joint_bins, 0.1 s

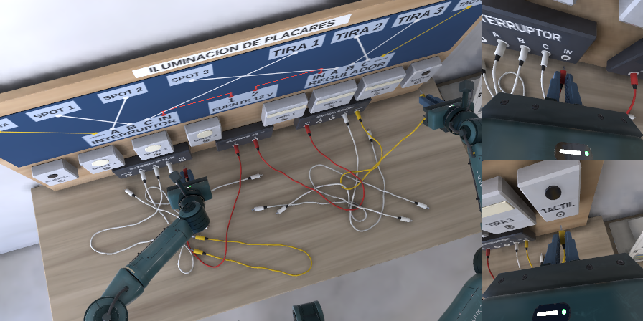R joints 89 62 -84 53 -85 49 -12, 656 -558 178, 71 0 -70, 0 -100 0, 11. L joints 93 26 -112 84 -133 52 81, 659 128 65, 71 0 -70, 1 -100 0, 11. Torso joints 349. Base. Camera 334 63 1269, 26 -8 -96, -27 -96 0

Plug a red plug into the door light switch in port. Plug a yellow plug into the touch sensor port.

128 128 128 128 128 128 128 0 128 128 128 128 128 128 128 1 128 128 128 128
